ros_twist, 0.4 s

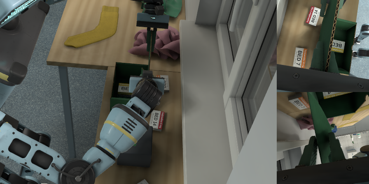R 550 82 163, 2 87 -50, -100 1 -1, 24. L 556 183 214, -1 -57 -82, -100 3 -1, 3. Base. Camera 499 -869 1070, 2 70 -72, 100 4 6

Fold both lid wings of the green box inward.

right_twist: {linear: {x: 0.000, y: 0.000, z: 0.000}, angular: {x: 0.00, y: 0.00, z: 0.00}}
right_gripper: {position: 0.000}
left_twist: {linear: {x: 0.000, y: 0.000, z: 0.000}, angular: {x: 0.00, y: 0.00, z: 0.00}}
left_gripper: {position: 0.000}
cmd_vel: {linear: {x: 0.000, y: 0.000}, angular: {z: 0.000}}
